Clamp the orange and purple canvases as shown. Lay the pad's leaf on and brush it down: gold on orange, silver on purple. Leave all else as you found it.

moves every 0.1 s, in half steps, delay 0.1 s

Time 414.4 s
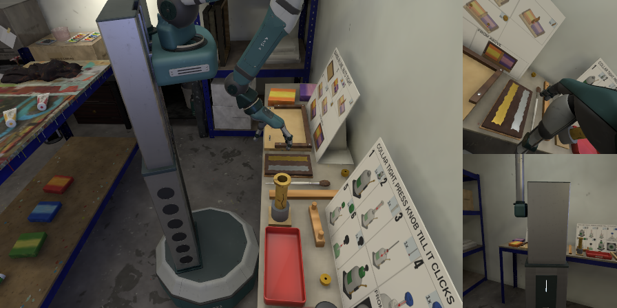C540 R524648445500600500593500463096t515488623i521606624m504606625e535517437

hold
R505500509500496500500
R515500523500488500500
R528498541499478502500
R541498560497470500500
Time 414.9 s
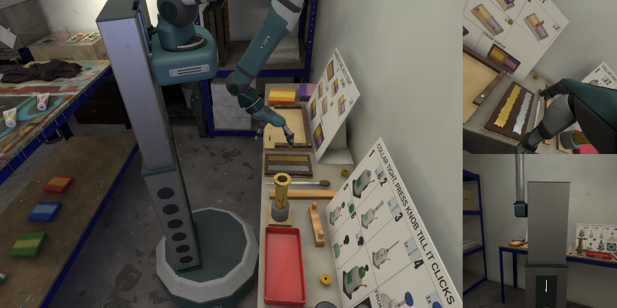C540 R526648448500600500595500468096t515488623i521606624m504606625e536517439

R548498574497464500500
R553498580497464500500
R552496585499464502500
R550496591498464499500
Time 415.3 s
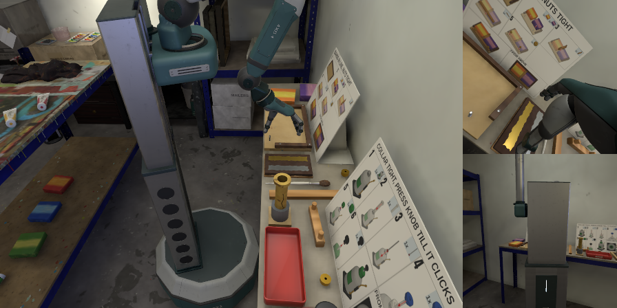C540 R536647462500600498600500493096t515488623i521606624m504606625e539513456

R546496598498464499500
R539496603498464499500
R530494608498464499500
R519492612498464499500
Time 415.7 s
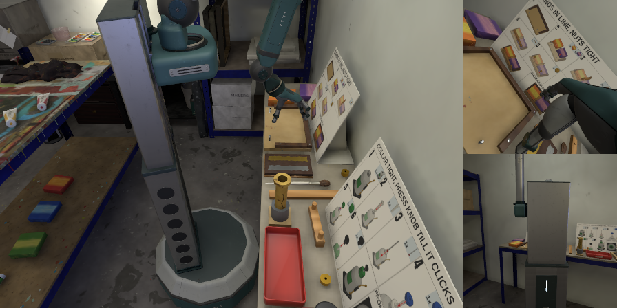C540 R545647482501600496598500519096t515488623i521606624m504606625e537508475

R509492614499464502500
R501490615500464500500
R489490613498466499500
R480490611498466499500
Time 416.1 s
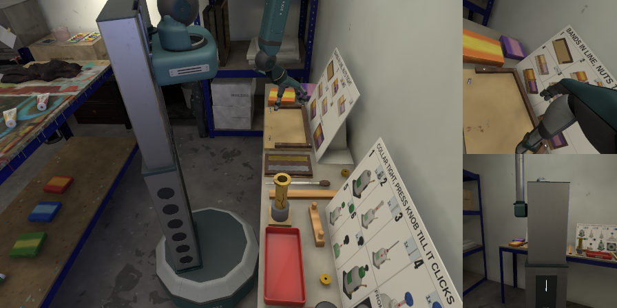C540 R547645504502600495590500543096t515488623i521606624m504606625e531505492

R475490612500466500500
R469490612500468500500
R463490610500468500500
R460488607501468498500
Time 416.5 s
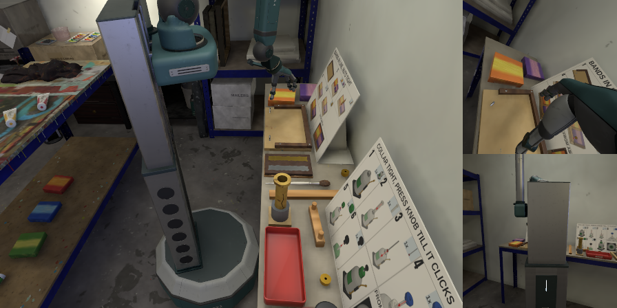C540 R542643526504600494577501563096t515488623i521606624m504606625e523502507

R454488605500468497500
R445490600498468499500
R435490594500470500500
R426490586500470500500
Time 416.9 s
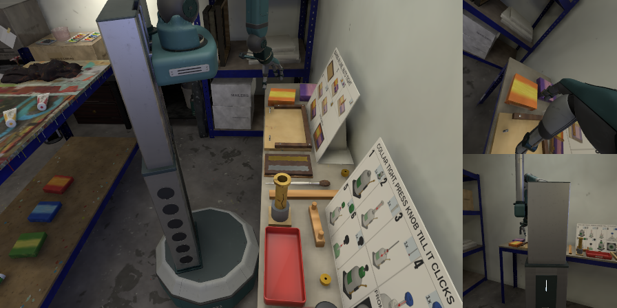C540 R533641547506600494561501579096t515488623i521606624m504606625e512500519

R415490577501470498500
R407490568501468498500
R402490559501468498500
R397490549500470500500
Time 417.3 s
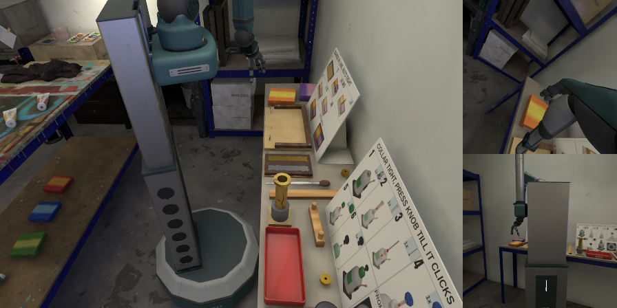C540 R516639562509600496542500591096t515488623i521606624m504606625e500498528

R393492544500470500500
R391492540500470500500
R390492539501468498500
R391492537501468498500
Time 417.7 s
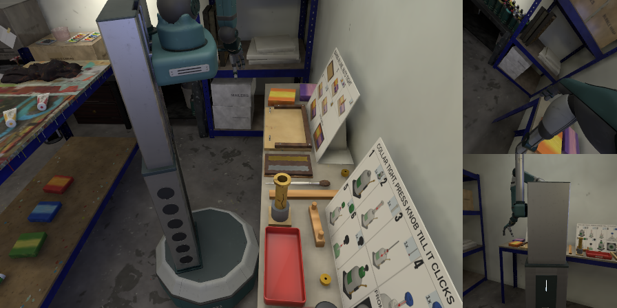C540 R495637571511599497521500598096t515488623i521606624m504606625e486497534

R394492537500470500500
R397492536500472500500
R413494529500476500500
R434496520500482500500
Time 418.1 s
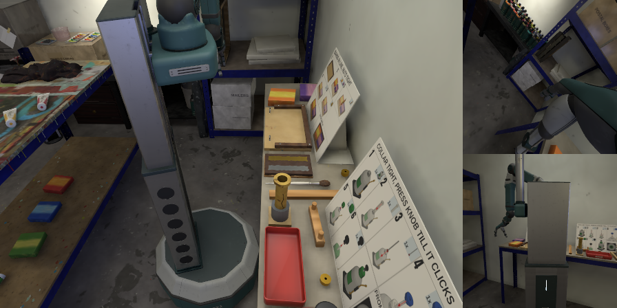C540 R475635578512599500500500600096t515488623i521606624m504606625e472495537

R459496512502490501500
hold
hold
hold
